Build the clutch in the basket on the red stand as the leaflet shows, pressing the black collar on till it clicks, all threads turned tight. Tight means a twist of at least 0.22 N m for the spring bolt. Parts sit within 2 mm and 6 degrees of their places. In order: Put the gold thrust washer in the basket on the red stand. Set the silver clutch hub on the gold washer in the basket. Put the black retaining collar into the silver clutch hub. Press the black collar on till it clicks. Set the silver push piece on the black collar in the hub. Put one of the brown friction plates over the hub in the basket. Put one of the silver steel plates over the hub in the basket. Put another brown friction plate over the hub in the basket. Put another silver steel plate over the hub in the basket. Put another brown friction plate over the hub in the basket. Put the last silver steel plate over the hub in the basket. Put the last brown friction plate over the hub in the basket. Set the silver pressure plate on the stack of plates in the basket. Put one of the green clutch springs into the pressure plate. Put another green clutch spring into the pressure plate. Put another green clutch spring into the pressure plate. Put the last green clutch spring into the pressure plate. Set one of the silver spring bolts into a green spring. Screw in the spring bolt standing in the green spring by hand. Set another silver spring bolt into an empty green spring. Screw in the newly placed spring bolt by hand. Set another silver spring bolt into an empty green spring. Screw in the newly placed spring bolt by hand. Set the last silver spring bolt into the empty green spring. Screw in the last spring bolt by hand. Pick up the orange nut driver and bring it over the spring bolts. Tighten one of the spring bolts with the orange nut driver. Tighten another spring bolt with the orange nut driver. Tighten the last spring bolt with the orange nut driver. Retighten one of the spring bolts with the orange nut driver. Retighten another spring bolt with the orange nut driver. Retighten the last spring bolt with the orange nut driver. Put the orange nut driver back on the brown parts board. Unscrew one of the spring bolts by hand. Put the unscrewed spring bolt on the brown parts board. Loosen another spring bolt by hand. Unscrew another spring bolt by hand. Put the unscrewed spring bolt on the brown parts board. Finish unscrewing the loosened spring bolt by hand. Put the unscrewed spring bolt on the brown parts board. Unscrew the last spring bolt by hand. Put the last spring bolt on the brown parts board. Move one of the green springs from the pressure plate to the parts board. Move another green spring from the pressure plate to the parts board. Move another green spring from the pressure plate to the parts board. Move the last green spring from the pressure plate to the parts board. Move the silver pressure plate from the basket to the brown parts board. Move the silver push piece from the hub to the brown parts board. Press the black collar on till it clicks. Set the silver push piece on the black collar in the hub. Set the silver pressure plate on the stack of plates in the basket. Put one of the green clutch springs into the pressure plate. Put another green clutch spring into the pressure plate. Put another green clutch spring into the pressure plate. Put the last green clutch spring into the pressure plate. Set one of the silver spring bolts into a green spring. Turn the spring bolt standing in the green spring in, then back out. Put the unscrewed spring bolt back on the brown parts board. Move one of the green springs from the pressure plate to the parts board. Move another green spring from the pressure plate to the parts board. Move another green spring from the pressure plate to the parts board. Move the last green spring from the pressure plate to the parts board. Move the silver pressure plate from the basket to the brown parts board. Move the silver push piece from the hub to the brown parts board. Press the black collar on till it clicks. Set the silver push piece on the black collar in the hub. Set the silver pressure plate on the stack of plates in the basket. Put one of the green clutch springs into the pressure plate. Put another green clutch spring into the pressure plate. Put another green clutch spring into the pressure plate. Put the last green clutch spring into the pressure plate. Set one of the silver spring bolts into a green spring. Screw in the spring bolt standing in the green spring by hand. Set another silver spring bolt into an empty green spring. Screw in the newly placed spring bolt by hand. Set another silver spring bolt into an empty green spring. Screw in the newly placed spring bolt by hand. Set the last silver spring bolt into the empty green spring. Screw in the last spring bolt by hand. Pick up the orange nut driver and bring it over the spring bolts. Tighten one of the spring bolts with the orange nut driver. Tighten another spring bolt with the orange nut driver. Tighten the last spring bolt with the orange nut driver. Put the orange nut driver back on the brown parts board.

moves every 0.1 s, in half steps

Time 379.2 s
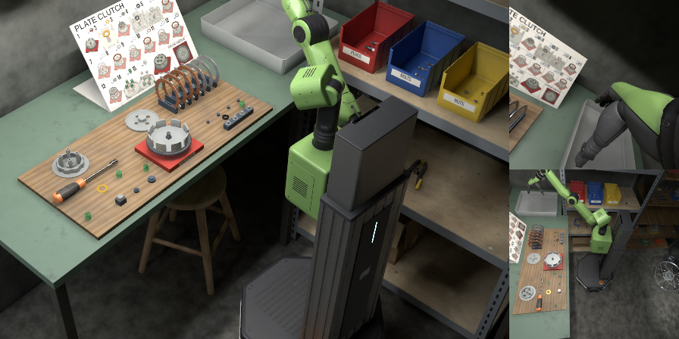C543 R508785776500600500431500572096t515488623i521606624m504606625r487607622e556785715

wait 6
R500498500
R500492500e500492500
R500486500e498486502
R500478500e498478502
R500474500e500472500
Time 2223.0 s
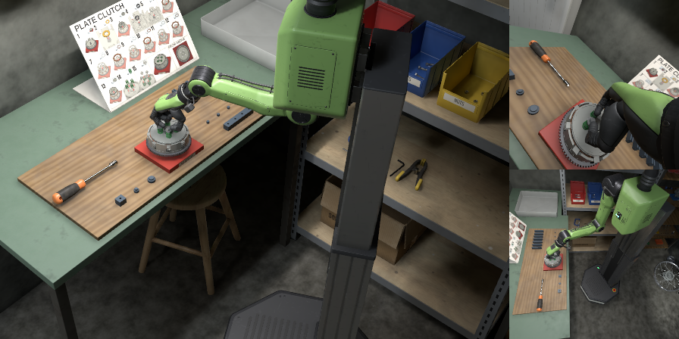C543 R451832652500600500407500537006t518532606i518562608m506543574r490541566e547790632

Ri500499500m500500501
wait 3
R500500498
R500502496500498500500
hold
R500502496502498500500
hold
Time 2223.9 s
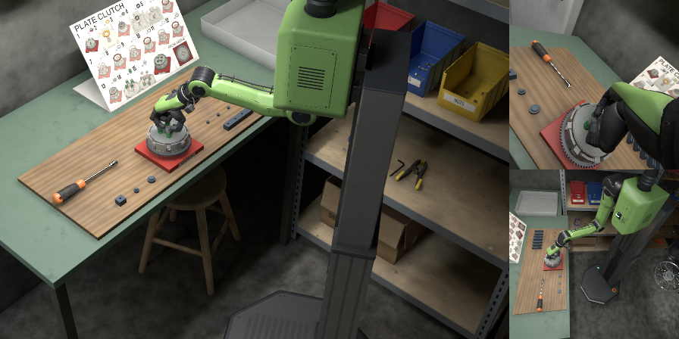C543 R451832651500600500406499535005t517532606i518562608m506543574r490541566e547790631

hold
R500500500500500498500
Rt501505500i501495500
R498500500500500500500
Rt500504500i500495500
Rt500497500i500495500
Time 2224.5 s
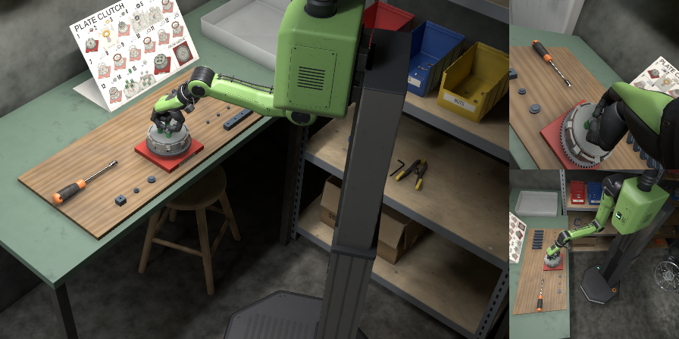C543 R451832651500600500406500535000t518535606i519557608m506544574r490541566e546790631

R500500500t500498499i500499499
Rt501501499i501497498m500500499r500500499
Rt501504498i501497497m500500497r500500497
Rt500504499i501496498
Rt500504499i501495498m500500497r500500497
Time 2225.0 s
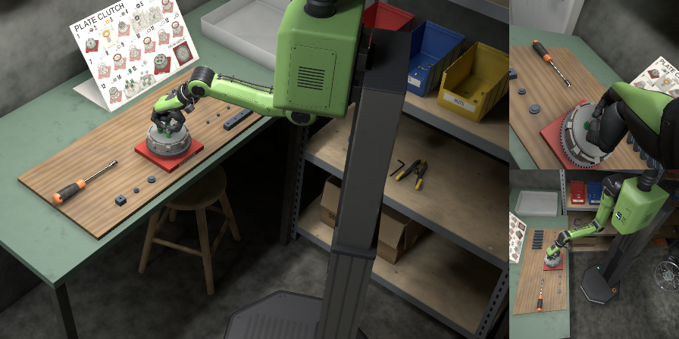C543 R451832651500600500406500535000t518534606i519556608m506544572r490541564e546790631

Rm500500497r500500497
Rt500505498m500500497
Ri500494497m500500497r500500497
Rm500500497r500501497
R500498500i501494497m500500497
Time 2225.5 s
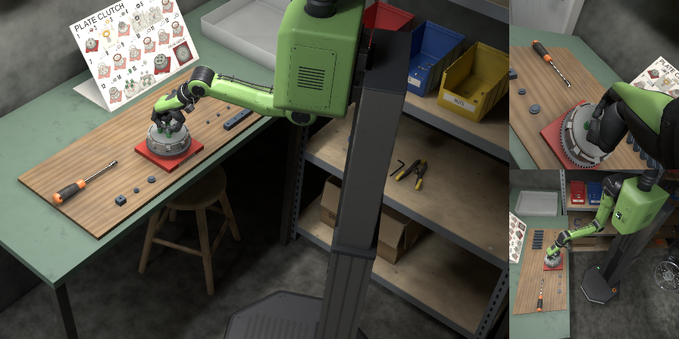C543 R451832651500600500406500535000t518535606i518556608m506544567r490541559e546790631

R500496500m500500497r500501497
R500494500m500500497
hold
Ri501494496m500501498r500501499
Rt501506497
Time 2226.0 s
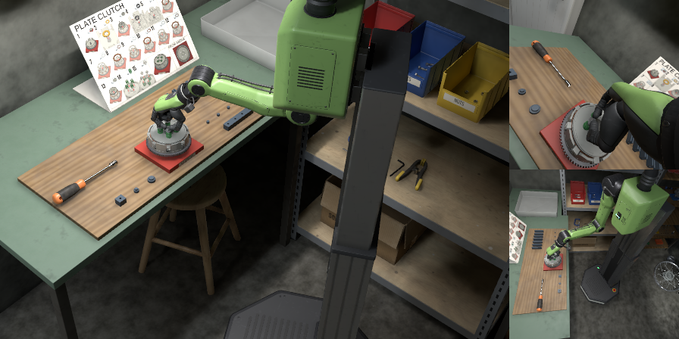C543 R451832651500600500406500535000t518535606i519556609m506544563r490543556e546790631

Ri501493496
Rt501507497
hold
hold
Rt500503498i501496498
Rt500499500i500500499
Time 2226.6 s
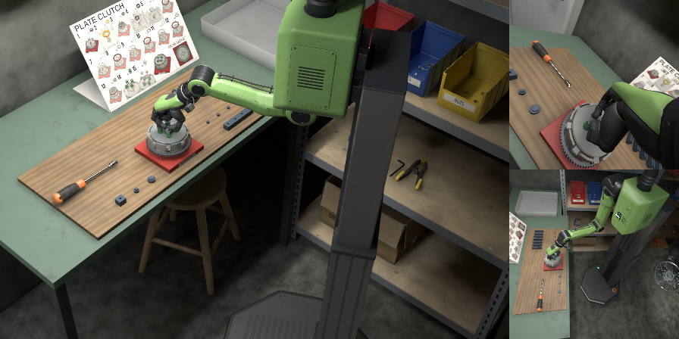C543 R451832651500600500406500535000t518535607i518556609m506545562r490543556e546790631

Rt500498500i500502500
Rt500497501i499503500
Rt500495500i499507500m500500502r500499502
Rt500498500m500499506r500499505
Ri500503499m500498507r500499505
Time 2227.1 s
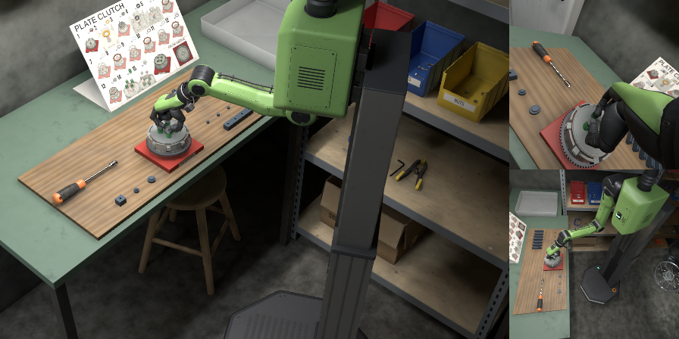C543 R451832651500600500406500535007t518531607i518562608m506544565r490542558e546790631

Rm500499507r500499506
Rm500500506r500499505
R502502504500502500500r500499504
hold
R500502504
